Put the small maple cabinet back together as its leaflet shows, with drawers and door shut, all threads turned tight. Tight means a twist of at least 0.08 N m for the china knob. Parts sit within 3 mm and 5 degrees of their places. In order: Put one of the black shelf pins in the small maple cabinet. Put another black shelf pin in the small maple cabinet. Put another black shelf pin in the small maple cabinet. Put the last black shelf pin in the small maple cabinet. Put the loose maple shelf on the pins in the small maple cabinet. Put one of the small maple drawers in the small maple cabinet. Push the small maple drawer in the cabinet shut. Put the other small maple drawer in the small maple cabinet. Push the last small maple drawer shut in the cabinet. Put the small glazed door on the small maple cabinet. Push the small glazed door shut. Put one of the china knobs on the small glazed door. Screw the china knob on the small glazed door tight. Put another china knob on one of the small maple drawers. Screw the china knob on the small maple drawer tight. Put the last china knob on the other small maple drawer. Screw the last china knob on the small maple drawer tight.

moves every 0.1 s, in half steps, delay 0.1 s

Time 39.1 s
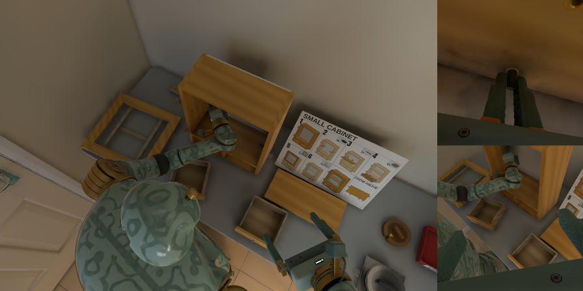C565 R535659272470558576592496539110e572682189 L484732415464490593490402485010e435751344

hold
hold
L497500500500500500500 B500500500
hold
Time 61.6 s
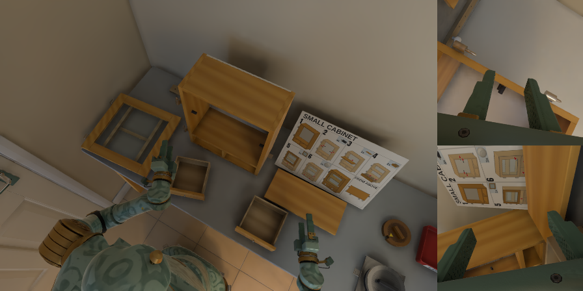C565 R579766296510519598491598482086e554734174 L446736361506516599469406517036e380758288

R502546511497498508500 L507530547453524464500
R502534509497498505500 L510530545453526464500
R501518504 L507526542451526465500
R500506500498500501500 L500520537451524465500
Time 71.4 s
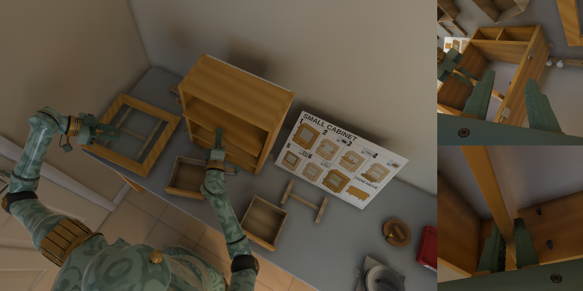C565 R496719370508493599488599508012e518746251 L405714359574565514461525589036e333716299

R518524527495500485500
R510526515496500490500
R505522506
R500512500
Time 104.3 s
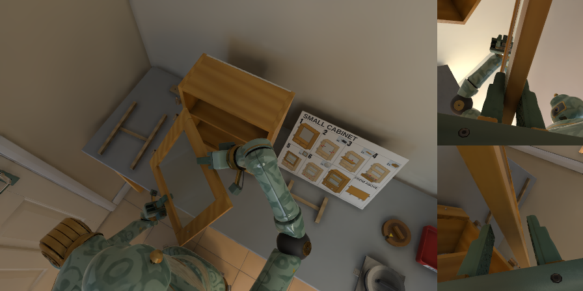C565 R482690326434571524426442467041e548700266 L449746310551417523424444467014e375759252

hold
hold
hold
R500498497500500500460
hold
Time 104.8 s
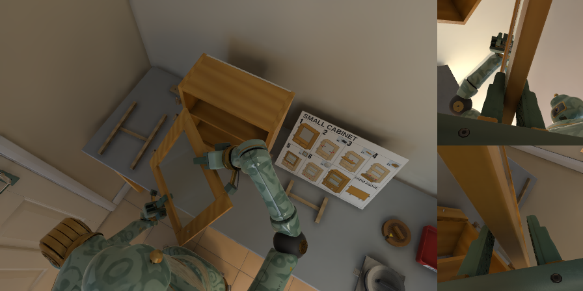C565 R480692326434571524426442467041e546702266 L449746310551417523424444467014e375759252

hold
R500500500
hold
hold
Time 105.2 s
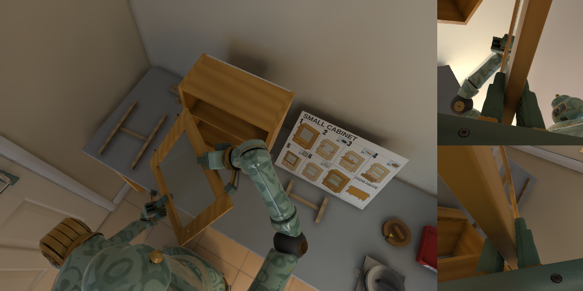C565 R480692326433571524426441467014e546702266 L449746310552418523424443467014e375759252

R500498497500500500500
hold
hold
R500500500 L499496498502500496526
hold
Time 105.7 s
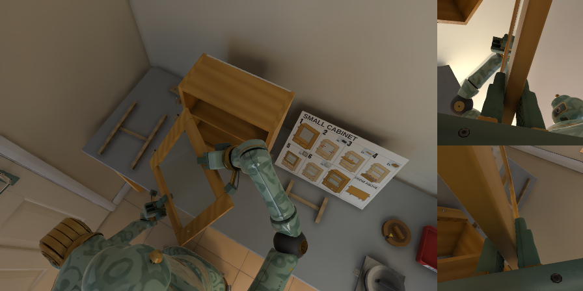C565 R480692326433571524426441467014e546702266 L449746310552418523424443467014e375759252

hold
L499500498
L490514495
L477536488500500500500
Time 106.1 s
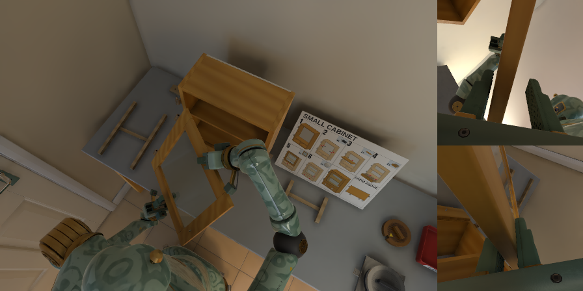C565 R480693326435572524425443467014e546701266 L449746310550417523424445467040e376759252

L459550501499500508500e473494515
L441550530498500523500
R495492497501498502500 L433536561499500535500
R486488496506496492500 L435518581500498543500
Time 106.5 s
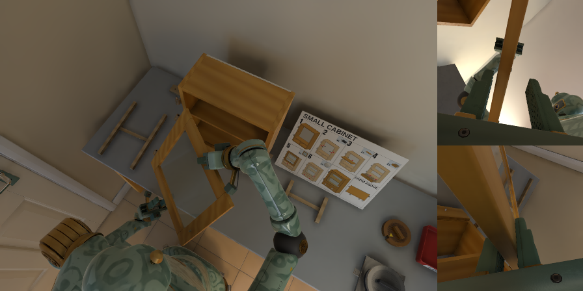C565 R480693326435572524425443467014e546701266 L441755312557421523428439468040e370758255

R478482493511494485500 L437506592500498545500
R474480491514490480500 L437502595498498547500
R472478495514488477500 L444498597497498548500
R477474504517490477500 L451490599497496548500
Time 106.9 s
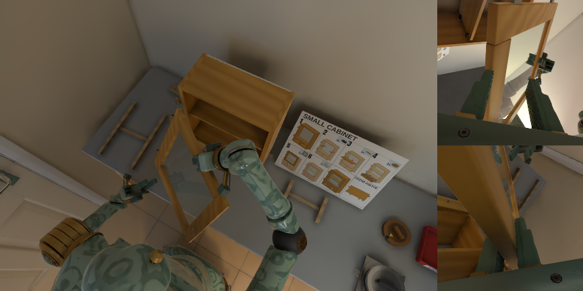C565 R476691325444578527420456459014e544696269 L426759331580445524453418467040e353750265

R486474517519494479500 L467476603497496545500
R498478534516496476500e467468520 L490458599496494541500
R508480552515496474500 L513442594496492535500
R515482563514498477500 L531434587497492530500
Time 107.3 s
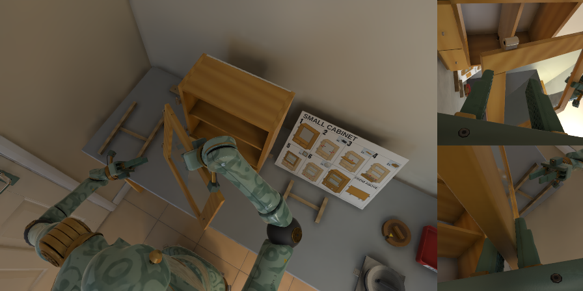C565 R473687330459584535416480450014e539687273 L419754353593475527484406469040e340738279

R523488563512500484500 L540432577498492525500
R526492554506502489500 L543432571498492523500
R525498544503502495500 L539436564497492521500
R520498533 L532446555497494518500
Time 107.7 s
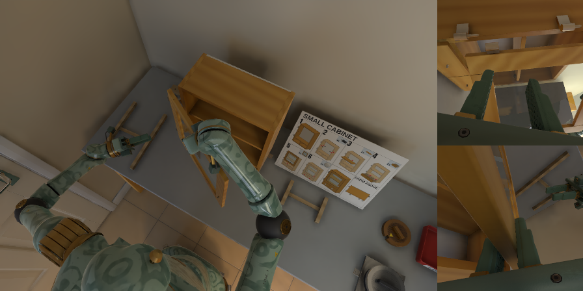C565 R476685344471586543414497449014e531683277 L427740372595495532505405470040e337726295

R511498519 L525458541499496514500
L519468531498496510500
L511478519498496507500
R502494496 L505488509
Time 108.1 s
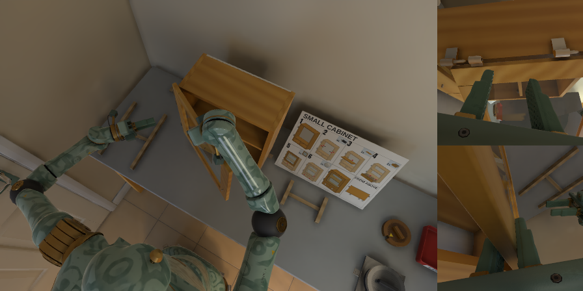C565 R479686349472586543414498449014e529682278 L433730382593506535516405472040e337715307

hold
hold
R500494497502500499500
hold
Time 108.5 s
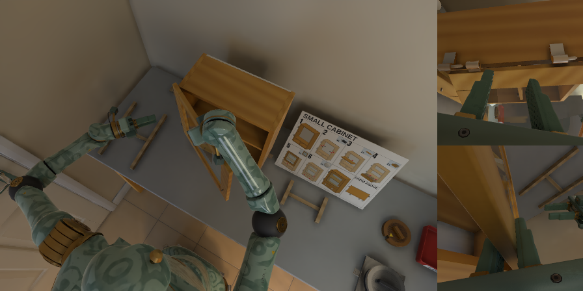C565 R479686349472586543414498449014e529682278 L434729383593507536518406473040e337713308

hold
L499500496
hold
L500498497
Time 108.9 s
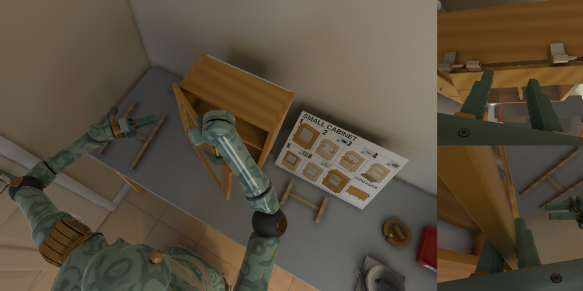C565 R479686349473586543414499449014e529682278 L434729383593507536518406473040e337713308

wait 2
R500496497
R500498497
R500502497
R500504497e496516501
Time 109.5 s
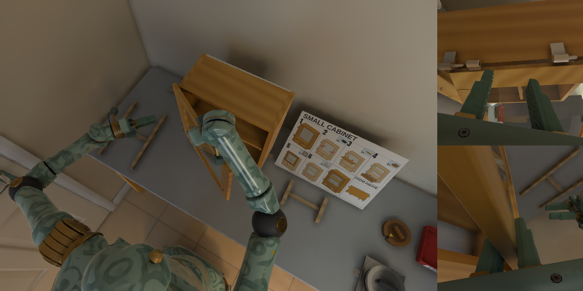C565 R479686349473586544414499449014e529683278 L434729383593507536518406473040e337713308

R500506497e496518501
R497506497e502512499
R499506496e504506499
R500506497e506504498
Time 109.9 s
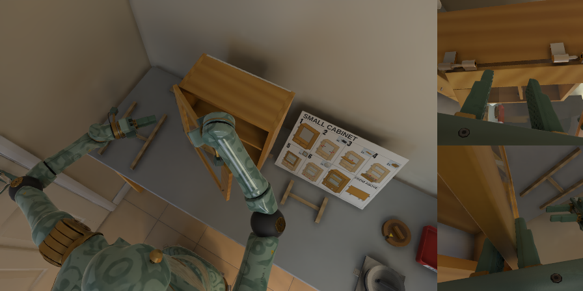C565 R479688349473586544414499449014e529686278 L434729383593507536518406473040e337713308

R500506497
R500506497
R500506497
R500506497
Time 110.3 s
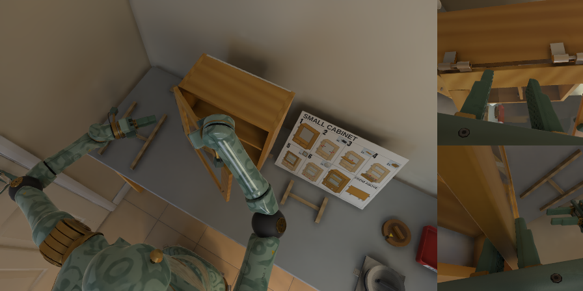C565 R479691349473586544414498449014e530687278 L434729383593507536518406473040e337713308

R500506497
R500506497
R500506497
hold
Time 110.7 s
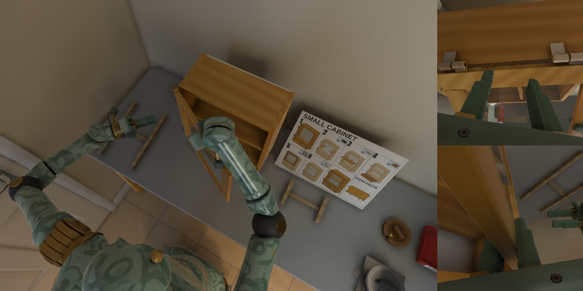C565 R479693349473586544414499449014e530689277 L434729383593507536518406473040e337713308

hold
R499496498499500498500
hold
hold
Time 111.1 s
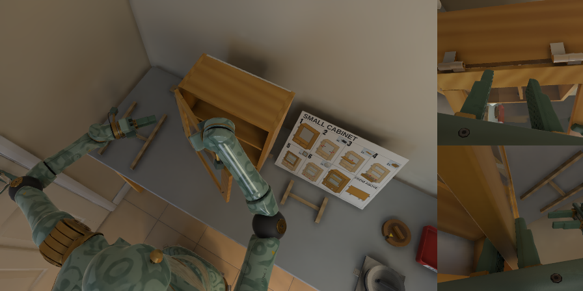C565 R479694349473586544414499449014e530690277 L434729383593507536518406472040e337713308

R499500498499500498516
hold
R502500499
hold
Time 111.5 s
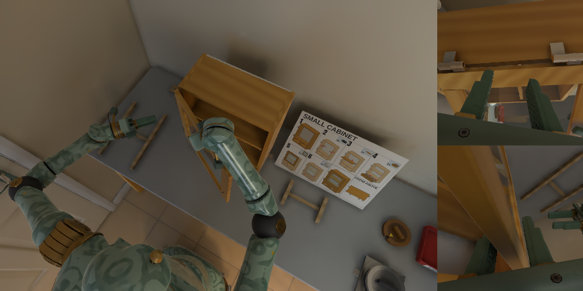C565 R479694349473586544414499449030e530689277 L434729383593507536518406472040e337713308

R502494496
R507478486
R511460480
R515448474
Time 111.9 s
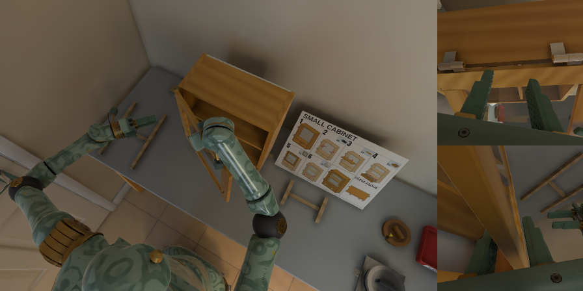C565 R480692348473586543414499449030e531688277 L434729383593507536518406473040e337713308

R510446472503498497500
R493460474508500488500
R477474477514500477500
R467484481516500470500e481476506
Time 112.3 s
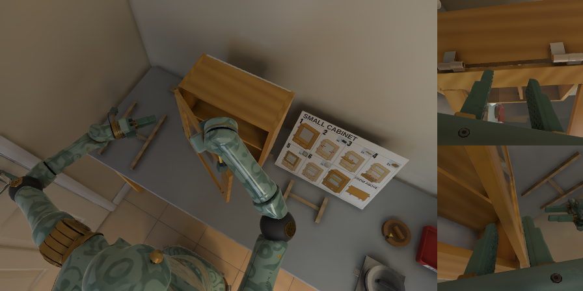C565 R481682342477586546414504449030e534680275 L434729383593507536518406472040e337713308

R464494483516500470500
R464504486518500471500
R475518490516500476500
R496538498507498486500
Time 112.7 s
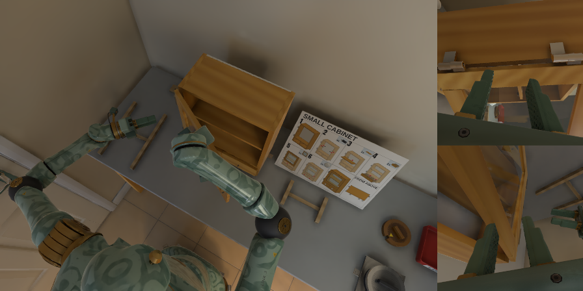C565 R474681338496582557418529451030e530676277 L434729383593507536518406472040e337713308

R515550508502494496500
R540534521500484500500
R553510528500476500500e523556490
R556502528500474500500
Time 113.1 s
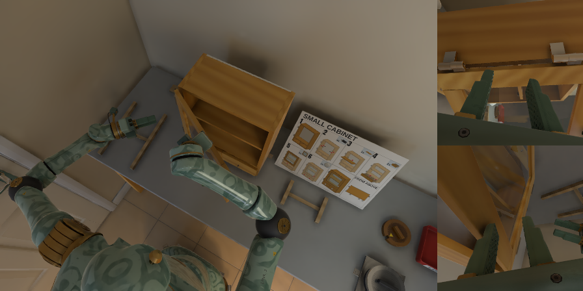C565 R477689340497580560423536448030e533684276 L434729383593507536518406472040e337713308

R549500529500474500500
R543498529500474500500
R538498528500476500500
R534500526500478500500
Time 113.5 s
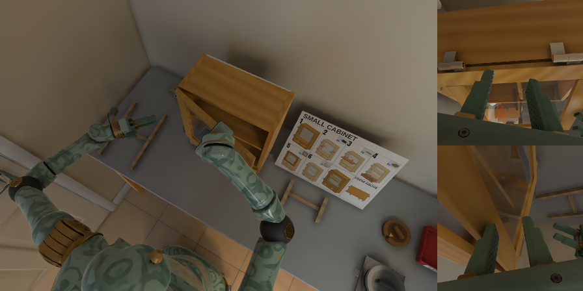C565 R488689347485580558435536434030e536691274 L434729383593507536518406472040e337713308

R529498525503480500500
R525498523503482500500
R521498521500484500500
R516498518500488500500
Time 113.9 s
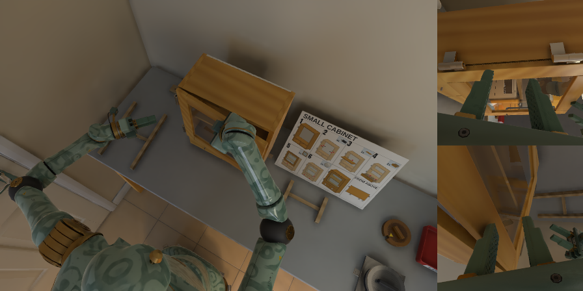C565 R495689353476579556446537424030e536693274 L434729383593507536518406472040e337713308

R513498515502490499500
R512500511502492499500
R509498508500494500500
R504498505
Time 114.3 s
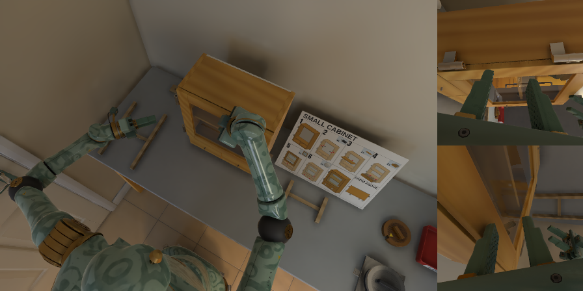C565 R498688357471579554453537420030e534692275 L434729383593507536518406472040e337713308

hold
hold
R490492474 L494506500490488495504
R490490445500500503500e529516485 L487512501481474487500
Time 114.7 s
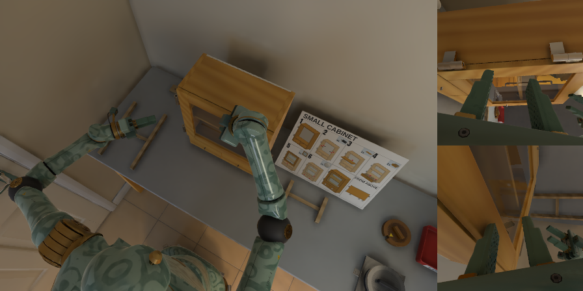C565 R498688357470579553454537419030e534691275 L434729383593507536518406472040e337713308

R524506427494500511500e552534468 L483516499471464482500
R561528421487500519500e570544450 L479520500465458478500
R586542428486500523500e575546437 L476524500463454476500
R594546434484500522500e569544432 L474526501463452476500
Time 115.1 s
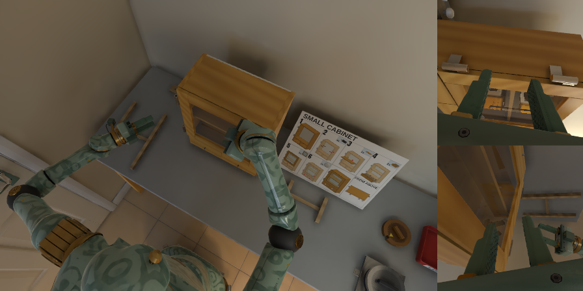C565 R503690344465579550451530418030e545698268 L430733383582506557510401496044e335718301

R594550434484500522500e562542431 L472528501463452476500
R594550434486500520500e555538429 L472530498462452477500
R592548436486500517500e547532430 L470530497462452477500
R588546440488502516500e539524435 L472528495463452476500
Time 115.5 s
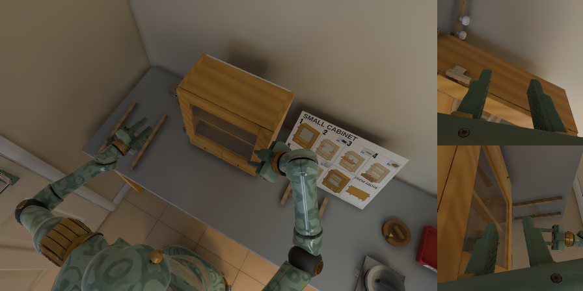C565 R524701330452577542448513416030e558707253 L423739384558513581488404525044e338729292

R576542447489502515500e531520441 L469530495462452477500
R564534455491502511500e525512452 L468532493461452476500e557562477
R549526465491502508500 L457534490459454477500e554554477
R536518474495502507500 L443536483456456477500
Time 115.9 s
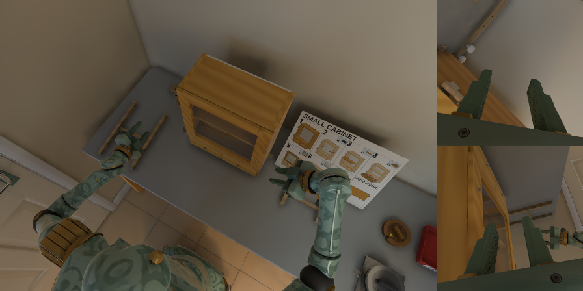C565 R541710319444574537446501416030e565712240 L417745382530530590459419541044e347742286

R518510487 L428540475455460476500
R505504496 L414542471452464475500
L400544468451466477500
L391544463449468475500
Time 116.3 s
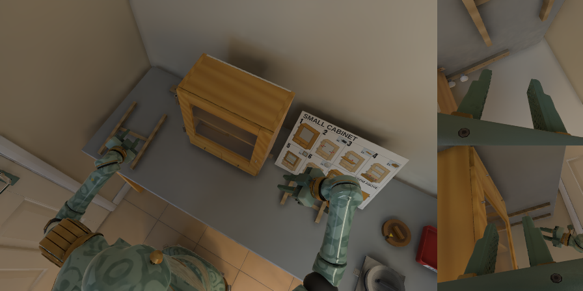C565 R546713316442573536445498416030e567713237 L402754377512557581432445548044e352748280

L391542460449470475500
L395538461452472475500
L407534467458476479500
L420528472463478482500
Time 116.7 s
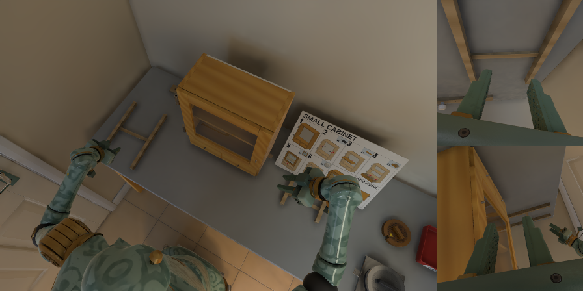C565 R546713316442573536445498416030e567713237 L378764369510581558413479545044e345743276

L438520477470482487500e477478501
L456514483478488490500
L477508491488494495500
L492500497
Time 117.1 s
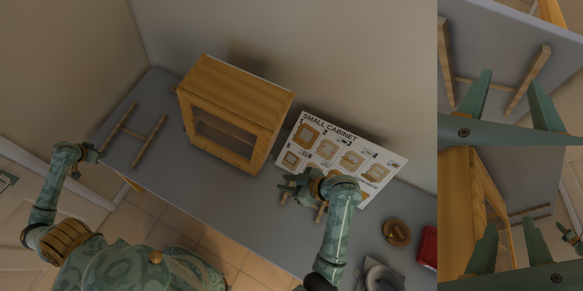C565 R546713316442574536445498416030e567713237 L365769363514591539407499536044e340738275

hold
hold
L500500500
hold
L498502501
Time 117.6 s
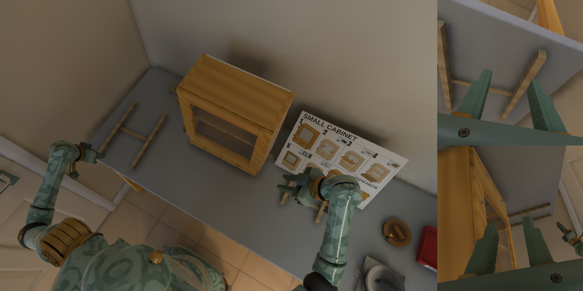C565 R546713316442574536445498416030e567713237 L364769363514592538406500535044e339737275

hold
hold
hold
B500502497
L500500500 B500506490
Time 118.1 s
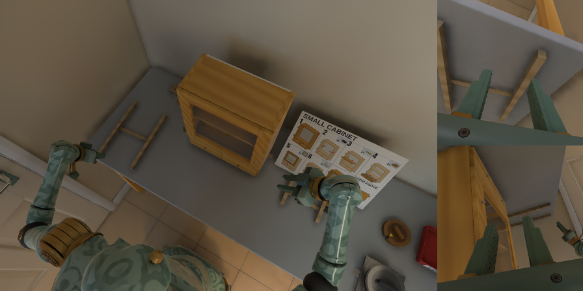C565 R546713316442574536445498416030e567713237 L363770363514592538406500535044e339737275

B500513480
L498500501 B501521469
B501528458
R498498501 B502534449
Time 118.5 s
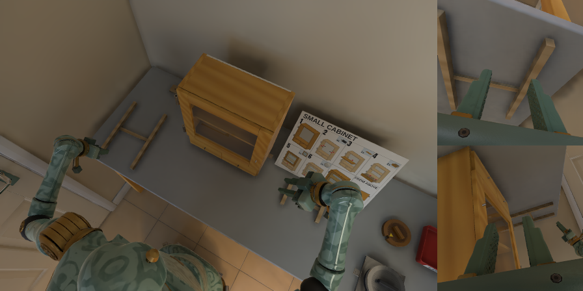C565 R547713313444573539441498420030e563713232 L367769370516592537409499540044e338738284

B502539441
B503542435
B504547428
B504549425
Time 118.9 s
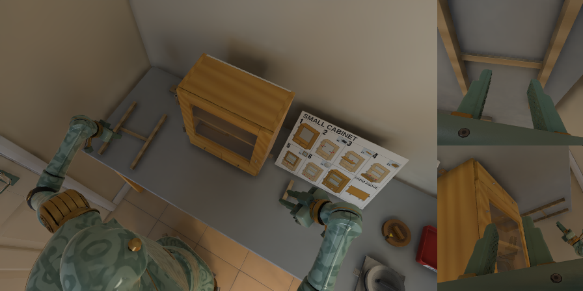C565 R548712302452574548427498431030e549713220 L381770390522592533417500556044e337737311

B504551423
B504551422
B504551422
B504549424
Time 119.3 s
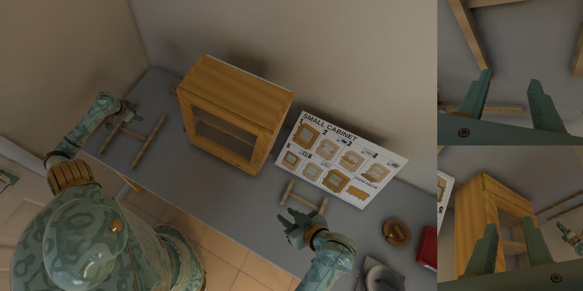C565 R546712289465574558413498450030e528713209 L404770414529592527432500574044e343737346

B503546430
B503543434
B502539441
B502534448
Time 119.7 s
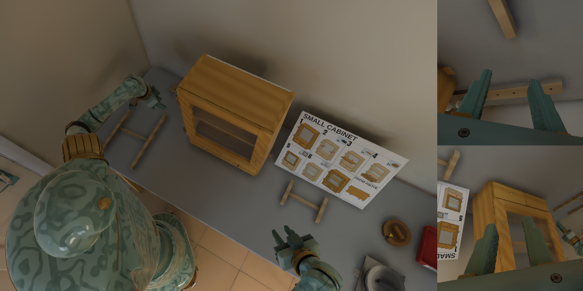C565 R541712277478574564405498470030e507713202 L430770430534592520450500587044e356737377

B501528458
B501521467
B501514478
B500507489
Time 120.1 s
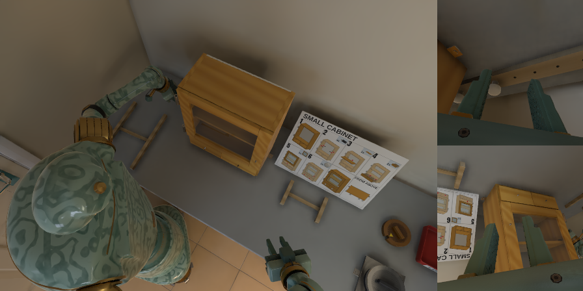C565 R537712271487574566401498483030e493713201 L447770437537592515462500593044e367737395

hold
hold
hold
R500500500
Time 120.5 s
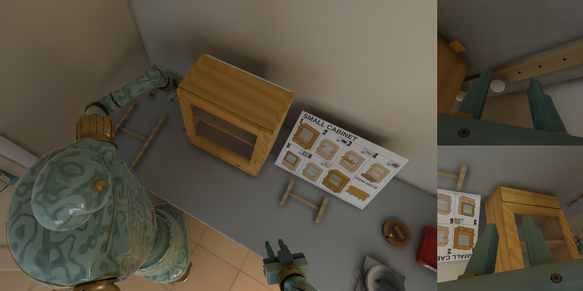C565 R536712269488574567401498485030e491713201 L450770437537592515464500593044e368737397

hold
hold
L503500500
L524508506500502500500
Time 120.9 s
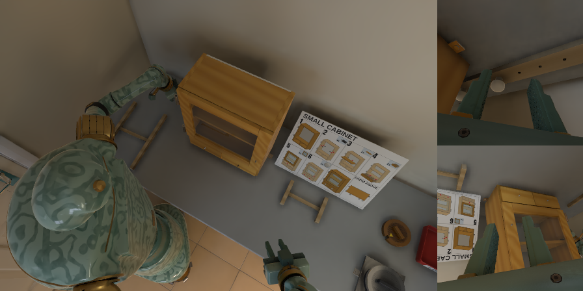C565 R536712269488574567401498485030e491713201 L450770437537592515464500593044e368737397

L547518515500506500500
L565526520500508500500
L574528521500508500500e568508520
L570526519502508499500
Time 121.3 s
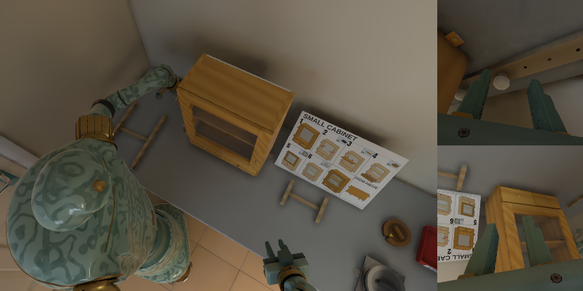C565 R537713269488574567401498485030e491713201 L459774440538592513468500595044e376737401

L561522516502506499500
L549518513502504499500
L535514510500504500500
L520508504
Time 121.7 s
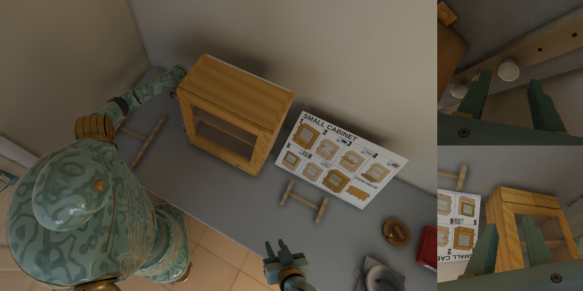C565 R537713269488574567401498485030e491713201 L473779443538592511473499596044e389739404

hold
hold
hold
hold
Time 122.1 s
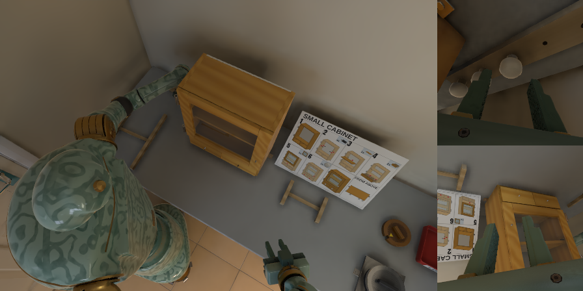C565 R536712269488574567401498485030e491713201 L476780444538592511474500596044e392738404

L504518502
L508536503500500497500
L510538502
L507530502
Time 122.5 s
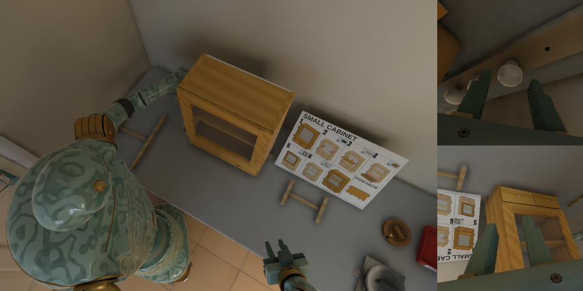C565 R537713269488574567401498485030e491713201 L477785444539591511474500597044e393740403

L503516500
L500504500
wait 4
L499498498
L499496498
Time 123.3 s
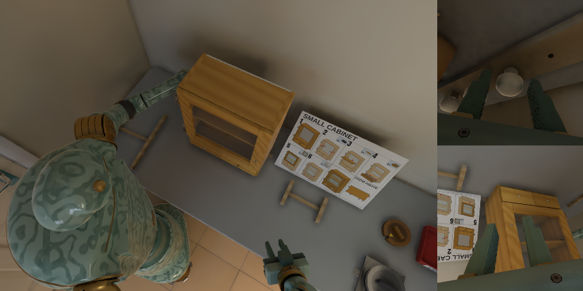C565 R537712269488574567401498485030e491713201 L478789444539591511474500597044e395741402

hold
hold
hold
L498500501500500500460
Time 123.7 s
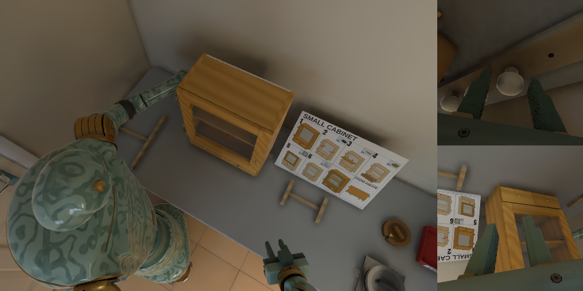C565 R537713269488574567401498485030e491713201 L478788444539591511474500597044e394741402

L500500500500500500460
L500498500500500500471
hold
hold
hold
